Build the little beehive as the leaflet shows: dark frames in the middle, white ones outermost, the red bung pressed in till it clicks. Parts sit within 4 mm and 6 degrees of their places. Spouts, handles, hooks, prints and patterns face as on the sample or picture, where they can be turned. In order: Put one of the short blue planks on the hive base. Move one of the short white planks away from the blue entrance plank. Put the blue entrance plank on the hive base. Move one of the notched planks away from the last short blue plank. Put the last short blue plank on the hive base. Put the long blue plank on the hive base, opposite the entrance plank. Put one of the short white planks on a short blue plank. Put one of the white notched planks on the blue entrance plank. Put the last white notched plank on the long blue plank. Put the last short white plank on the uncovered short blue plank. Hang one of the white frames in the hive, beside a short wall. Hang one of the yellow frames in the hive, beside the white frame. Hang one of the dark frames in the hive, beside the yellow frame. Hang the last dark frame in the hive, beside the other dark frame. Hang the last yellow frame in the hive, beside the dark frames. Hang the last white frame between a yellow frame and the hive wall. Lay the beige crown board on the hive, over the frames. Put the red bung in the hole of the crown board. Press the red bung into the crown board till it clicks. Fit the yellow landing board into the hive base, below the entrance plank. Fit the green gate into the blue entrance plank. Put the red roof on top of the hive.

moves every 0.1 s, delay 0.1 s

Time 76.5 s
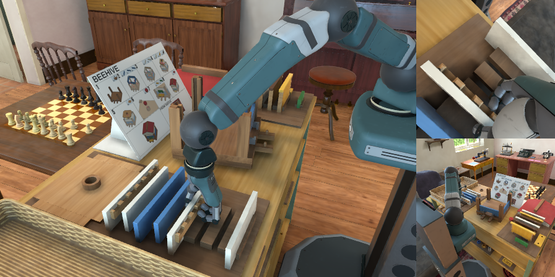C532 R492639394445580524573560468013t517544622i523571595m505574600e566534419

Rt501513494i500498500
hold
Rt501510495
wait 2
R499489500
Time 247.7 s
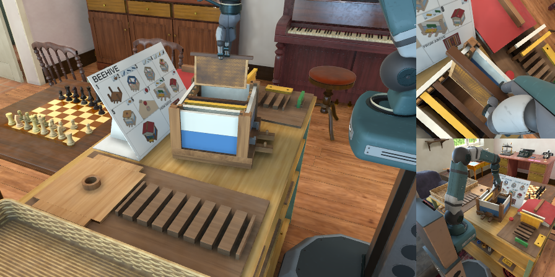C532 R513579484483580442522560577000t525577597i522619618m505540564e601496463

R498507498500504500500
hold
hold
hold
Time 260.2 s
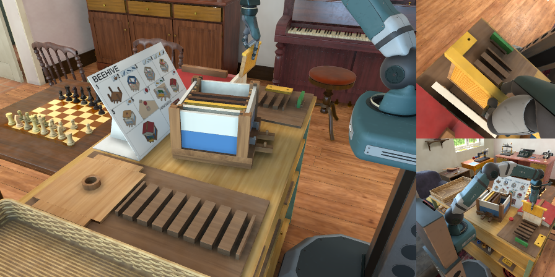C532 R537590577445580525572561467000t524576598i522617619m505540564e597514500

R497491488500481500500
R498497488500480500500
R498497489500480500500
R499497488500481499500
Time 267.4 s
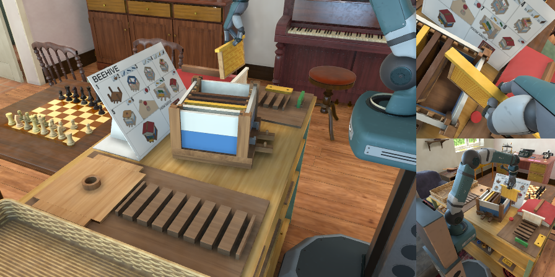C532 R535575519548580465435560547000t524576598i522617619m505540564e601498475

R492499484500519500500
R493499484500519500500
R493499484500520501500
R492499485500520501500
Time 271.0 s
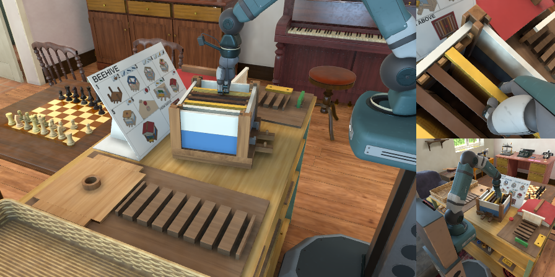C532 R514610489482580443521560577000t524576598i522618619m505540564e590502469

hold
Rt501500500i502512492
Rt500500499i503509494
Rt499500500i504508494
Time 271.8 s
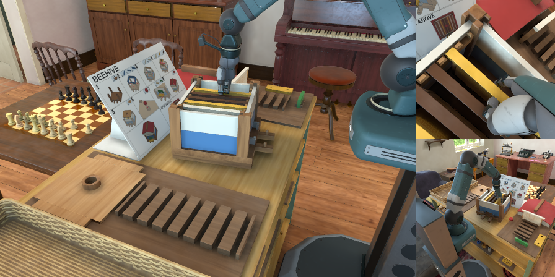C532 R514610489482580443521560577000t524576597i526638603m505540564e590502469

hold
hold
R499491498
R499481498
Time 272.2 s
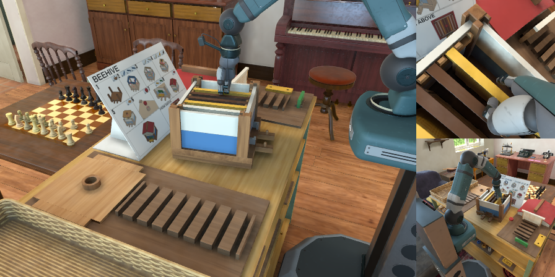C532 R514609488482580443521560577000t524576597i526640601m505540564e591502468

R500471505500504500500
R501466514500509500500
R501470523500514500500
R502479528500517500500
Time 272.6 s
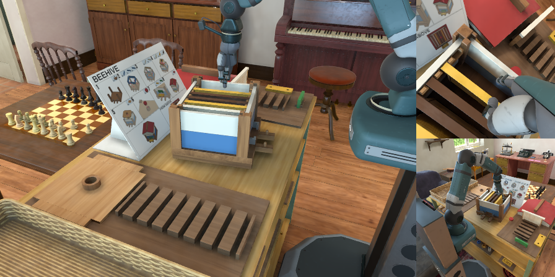C532 R514597492477580444528560575000t524576597i526640601m505540564e595500468

R502490531500518500500
R501499531500518500500
R502504532500519500500
R502506532500519500500
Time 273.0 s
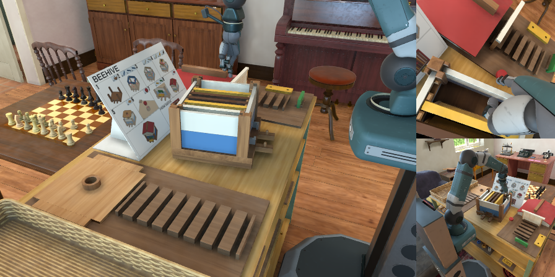C532 R515594507461580454549560563000t524576597i526640601m505540564e596500473

R503507532500519500500
R503507533500519500500
R503506534500519500500
R503506534500519500500
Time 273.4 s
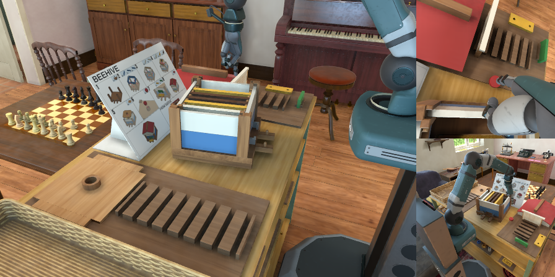C532 R516597522450580466565561547000t524576597i526640601m505540564e594503478

R503507533500519500500
R503507533500518500500
R504506534500518500500
R504506535500519500500
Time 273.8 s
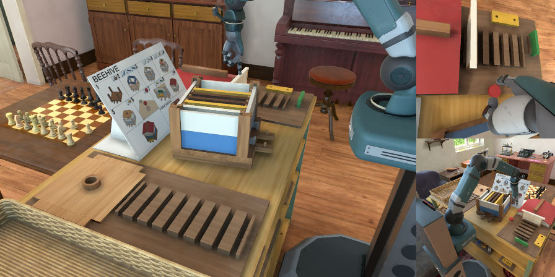C532 R517600537443580480575561527000t524576597i526640601m505540564e591507485

R504507535500519500500
R504507535500519500500
R505507535500519500500
R506506535500519500500
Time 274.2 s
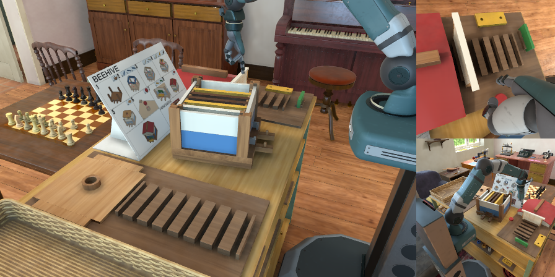C532 R519603553440580497580560505000t524576597i526640601m505540564e589513493

R506506535500519500500
R506506535500519500500
R506507536500518500500
R506507535501518501500
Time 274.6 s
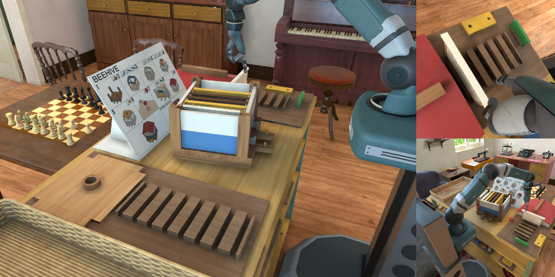C532 R522605568441580513578560483000t524576597i526640601m505540564e588521501

R507506534501518501500
R506505531500517500500
R505504524500513500500
R503504516500509500500
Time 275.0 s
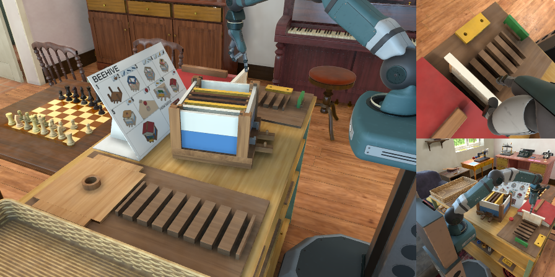C532 R524607581446580526572560466000t524576597i526640601m505540564e587528507

R502501508
hold
hold
hold
hold
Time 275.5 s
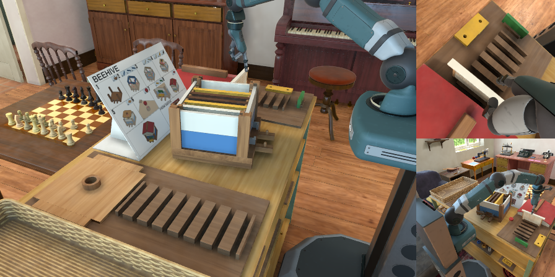C532 R525608584447580529570560462000t524576597i526640601m505540564e586532509

Rt507502497i502482514
Ri503476517
Rt507501498
Ri501490506
Ri500492504
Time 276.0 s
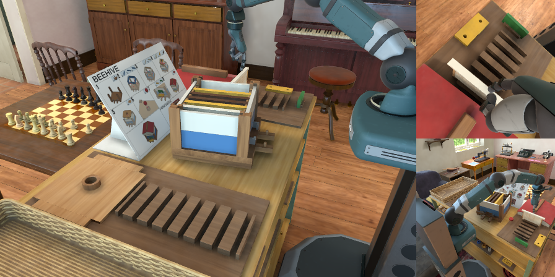C532 R525608584447580529570560462000t532578595i529617618m505540564e586532509

hold
hold
Ri500498501
hold
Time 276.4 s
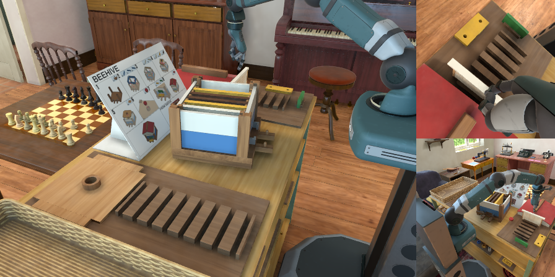C532 R525608584447580529570560462000t532578595i529610621m505540564e586532509

Rt496501500i493504499
Rt493501500i496521488
Ri498519489
Ri501515489
Ri501512490
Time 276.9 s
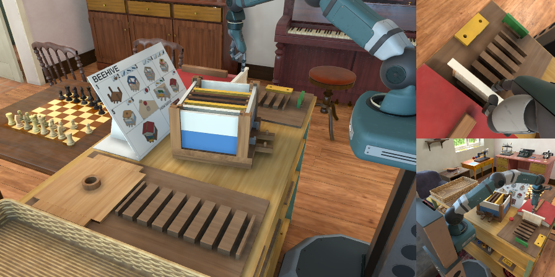C532 R525608584447580529570560462000t526579595i525629611m505540564e586532509

hold
hold
Ri500501499
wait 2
R499509500i500500499
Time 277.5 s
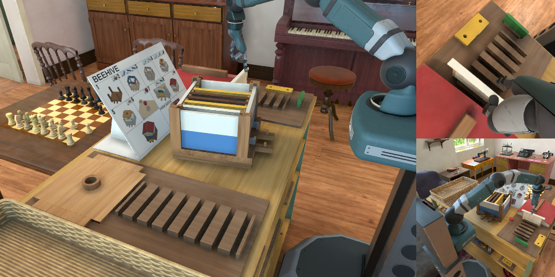C532 R525608584447580529570560462000t526579595i526639603m505540564e586532509

R498518501
R498526501i500500499
R499529500
R501526499
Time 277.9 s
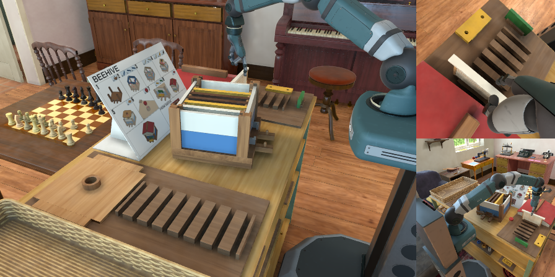C532 R525616584447580529570560462000t526579595i526638602m505540564e585536511

R501521500i500500501
R501515500
R502511499
hold
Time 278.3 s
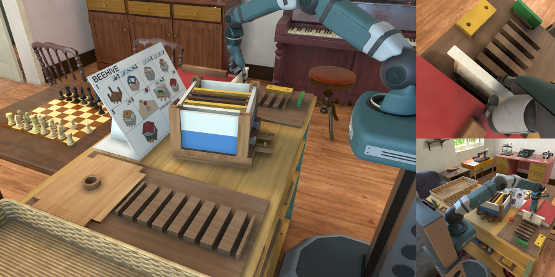C532 R525624584447580529570560462000t526579595i526639603m505540564e584538512

hold
R500500500
hold
Ri499494505
Ri498490508
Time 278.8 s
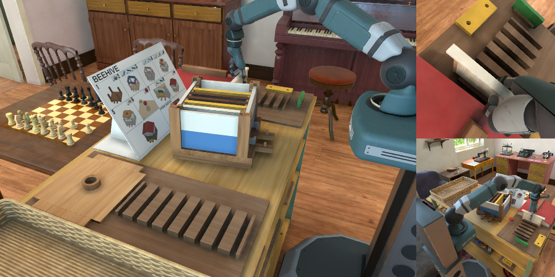C532 R525625584447580529570560462000t526579595i525637605m505540564e584538512

Ri498492507
Ri499494505
Ri499494505
Rt499500499i499492506
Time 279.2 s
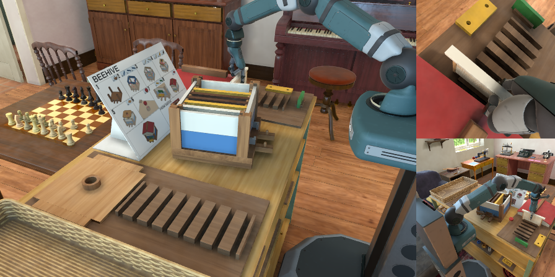C532 R525625584447580529570560462000t526578595i524628612m505540564e584538512

Ri499492505
Ri499490506
Ri499490506
Ri499491505
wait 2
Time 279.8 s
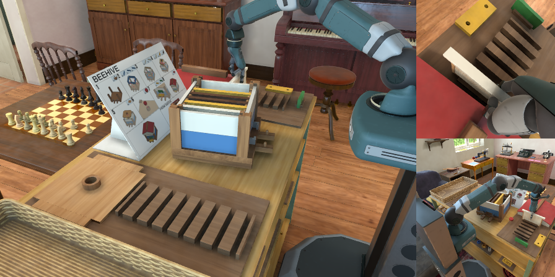C532 R526625584447580528570560462000t525577597i523625615m505540564e584538512

hold
Ri499492505
hold
hold
hold
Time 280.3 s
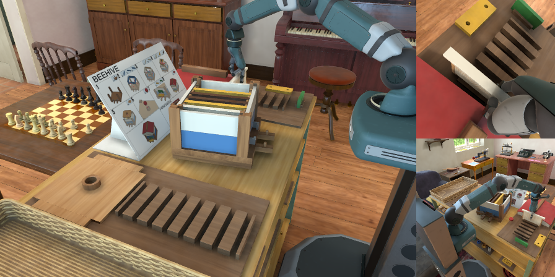C532 R526625584447580528571560462000t524576597i523624615m505540564e584538512

hold
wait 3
R503496498
R506490497
R507478497
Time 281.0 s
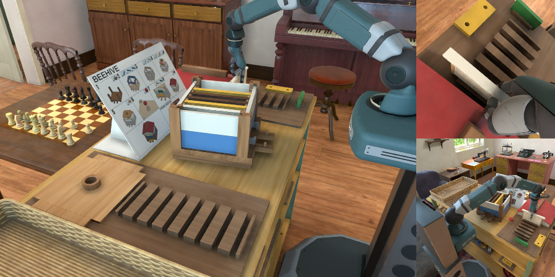C532 R527624583447580528570560462000t524576597i523623616m505540564e585535511

R505467498
R503458498
R502453499
R501451499
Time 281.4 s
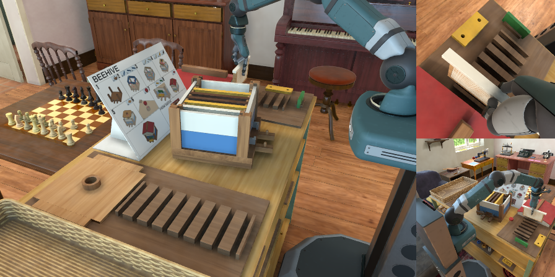C532 R528607583447580529570560462000t524576597i523621617m505540564e589527508

R500454498500497500500
R499466494500491500500
R498480490500485500500
R498491488500481500500
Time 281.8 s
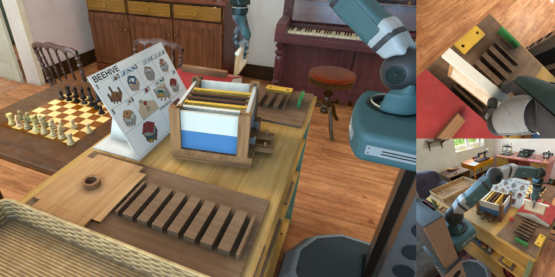C532 R528592580444580522574560471000t524576597i523621617m505540564e591522505

R498496488500480500500
R499498488500481500500
R499497488500481500500
R499497488500481500500
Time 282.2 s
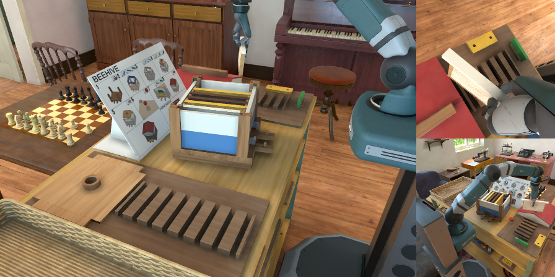C532 R527591574440580506579561494000t524576597i523621617m505540564e592518502

R500497488500481500500
R500497488500481499500
R501498488499481499500
R501497489500481500500
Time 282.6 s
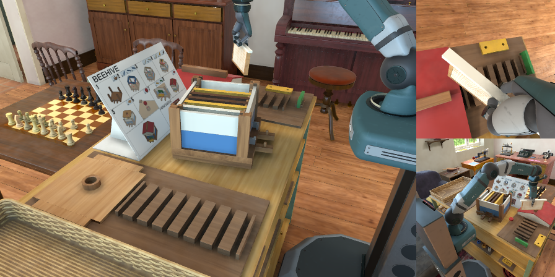C532 R527590568441580488578560516000t524576597i523621617m505540564e593516500

R501497489500481500500
R502497489500481500500
R502497489500481500500
R502497490500481500500
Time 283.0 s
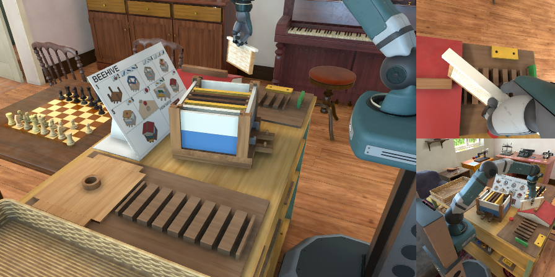C532 R528589563447580472571560537000t524576597i523621617m505540564e594513497

R502497490500481500500
R503497490500481500500
R503497490500481500500
R503498490500481500500
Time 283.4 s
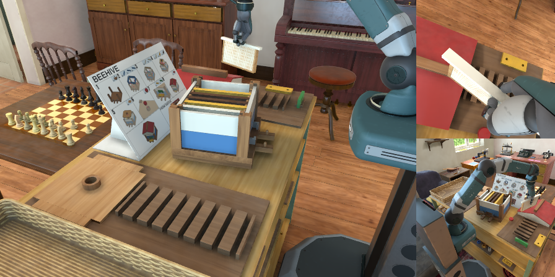C532 R529588559455580460559560554000t524576597i523621617m505540564e595511496

R503497491500480500500
R504497492500481500500
R504497492500481500500
R504497492500481500500
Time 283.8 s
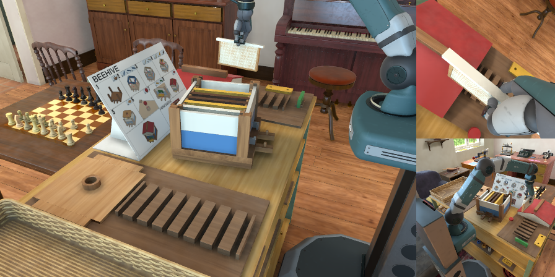C532 R531586554470580448539560570000t524576597i523621617m505540564e597509494

R504497493500481500500
R504497494500481500500
R504497494500481499500
R503497494500481499500
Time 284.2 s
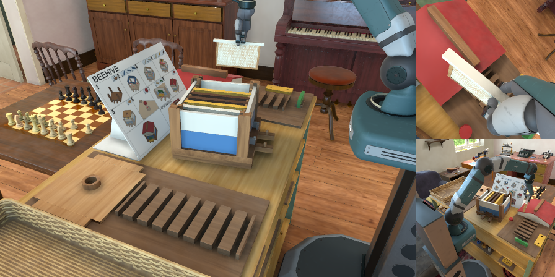C532 R534585551486580442518560578000t524576597i523621617m505540564e597508493

R503497494500481500500
R504497495500481500500
R504498495500481500500
R503498496500481500500
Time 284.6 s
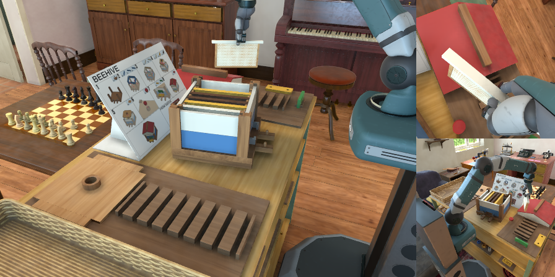C532 R536584549504580440495560580000t524576597i523621617m505540564e597508492

R503497496500481500500
R503497496500481500500
R503497496500481500500
R502497497500481500500
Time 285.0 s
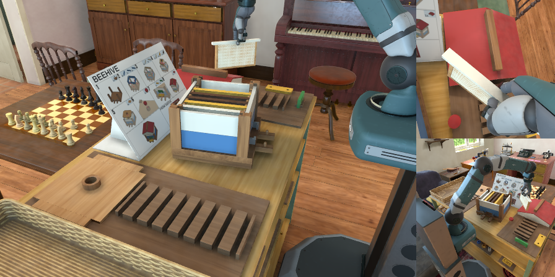C532 R538583547520580443473560575000t524576597i523621617m505540564e597508492

R502497498500481500500
R502497498500481500500
R502497497500481500500
R501497497500481500500
